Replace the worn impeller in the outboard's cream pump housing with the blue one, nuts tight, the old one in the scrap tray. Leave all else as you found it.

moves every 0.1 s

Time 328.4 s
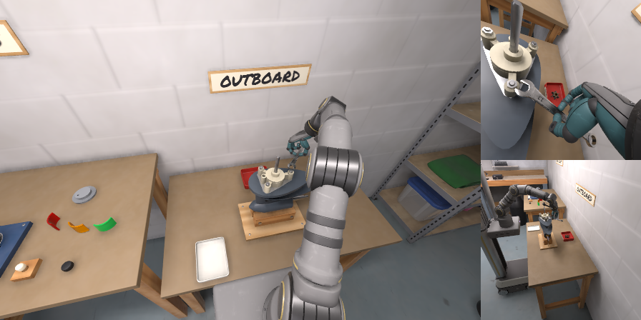C544 R557629388516597480420525555003t515527591i516548592m506538553e545569313 E488544

R498506494
R499503494500501501500
R499501494
R499500494500500500500
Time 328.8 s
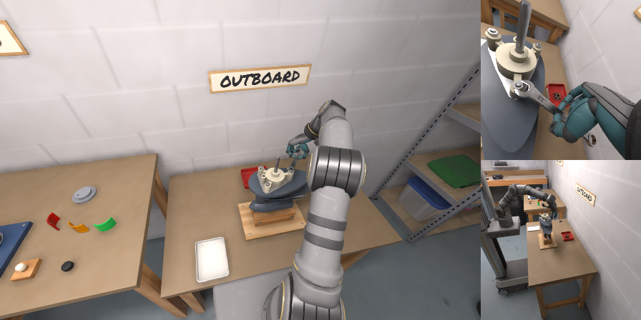C544 R556631386515597480420524555003t515527591i516548592m506538553e545567311 E488544

R498499495500499500500
R498500495
Ri501495497
R499499497
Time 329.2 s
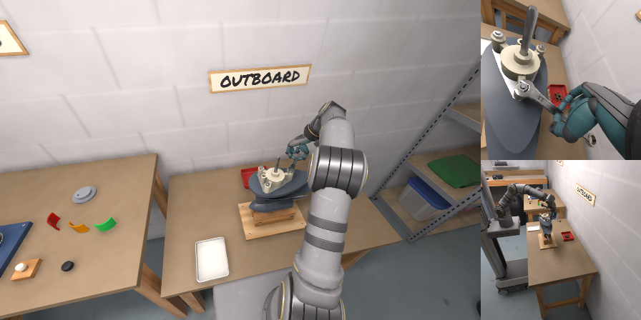C544 R555631385515597480420524554003t515527591i516548592m506538553e545566310 E488544

hold
hold
hold
R500500500501501501500t502507497i500495498
R502500498506503504500t502512494i501491495m500499501e499493493
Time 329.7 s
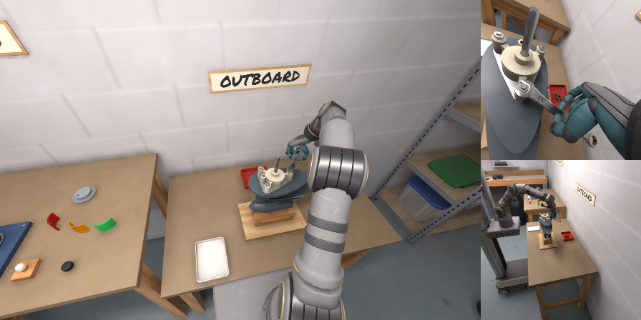C544 R555631384515597480420524555003t514527591i516547591m506538553e544566309 E488544

R505500497511506507500t503515492i502489493m500499500
R506500495516509510500
R507500495516510511500i503488493m500500499
R507500494512511508500t503513493
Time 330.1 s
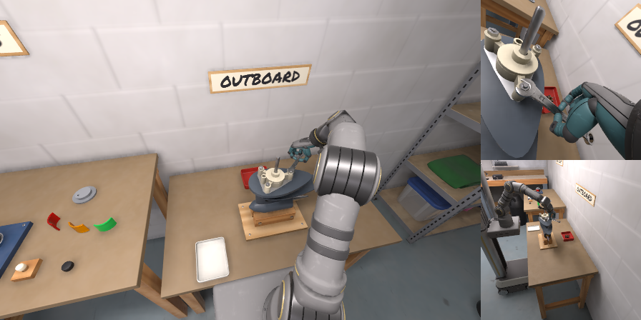C544 R556631384504600495423506564002t514528590i515548592m506537553e545561303 E488544

R507500495506511504500
R507500495502511501500
R506500495501511500500
R506501495500511500500
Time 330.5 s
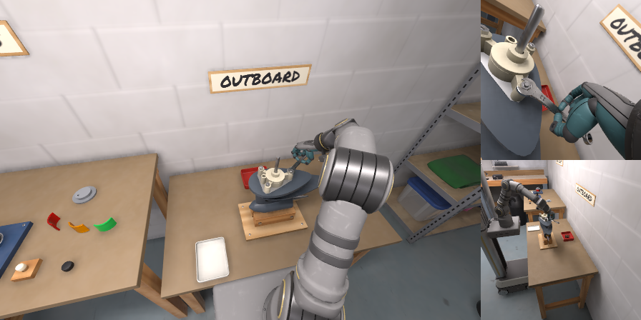C544 R558631382500600500432500574002t514529590i515549593m506538553e545559299 E488544

R506500494500512500500
R506500494500512500500t503512495i503487492
R506500494500512500500
R506501494500511500500
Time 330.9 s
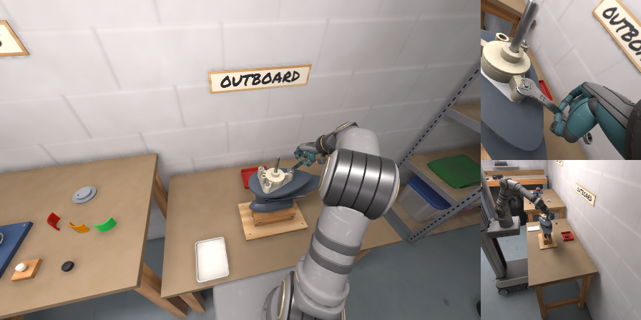C544 R560631381500600500443500582002t514529590i515549593m506538553e544557296 E488544

R506501493500511500500
R506501493500511500500t503511495i503487492
R505500493500512500500t503510495
R505501493500512500500
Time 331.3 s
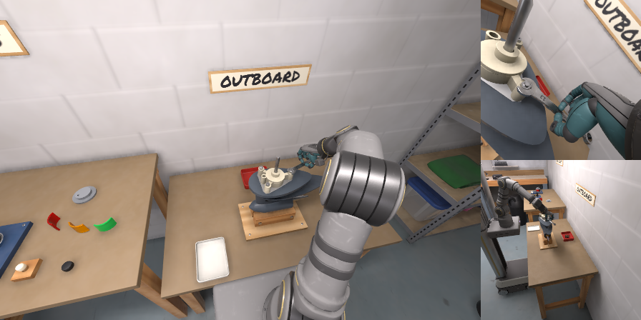C544 R562631379500600500455500589002t514529590i515549593m506538553e543555292 E488544

R505500493500512500500
R505501492500511500500
R504501492500511499500
R504501492500511499500
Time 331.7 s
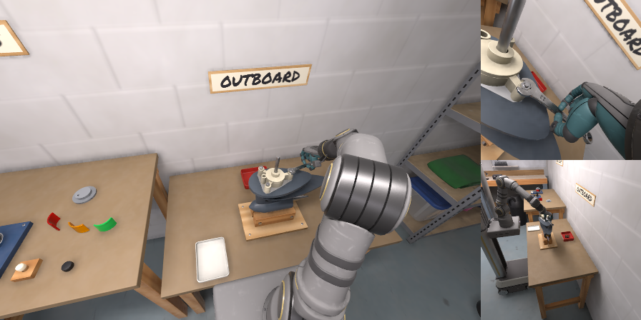C544 R563631376500600500468500595002t514529590i515549593m506538553e541553289 E488544

R504501492500512500500
R504501492500512500500
R503501492500512500500
R503501491500511500500
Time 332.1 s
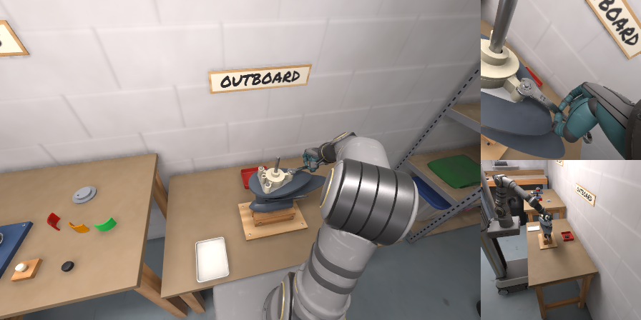C544 R564631374500600500481500598002t514529590i515549593m506538553e540552285 E488544

R503501491500511500500t504511496i503486491
R503501491500512500500
R502501491500512500500
R502501490500512500500t503508496i502486491
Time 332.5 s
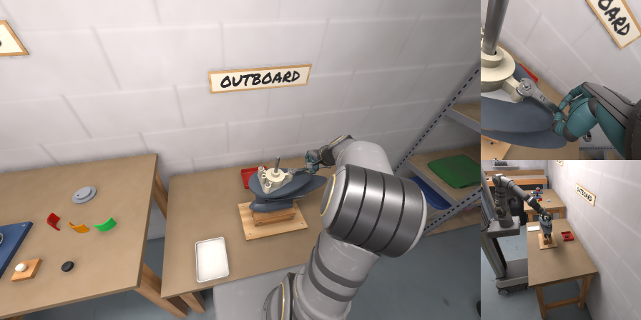C544 R565631372500600500495500600001t514530590i515550593m506538553e539551281 E488544

R502501490500511500500t503505498i502489493m500500501
R501501490500511500500t502501499i501492495m500500502
R500501490499511500500i499492496m500499503
R500501489499512500500m500499503
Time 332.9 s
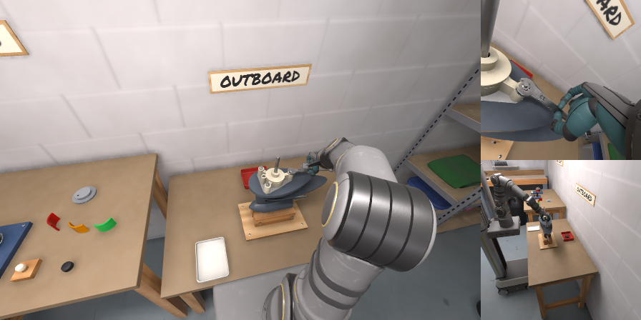C544 R565631369500600500508500600001t516530590i516551593m506537554e538551278 E488544

R500501491500510500500i500490495m500499503
Rm500500503
Rt500501500
R501501496
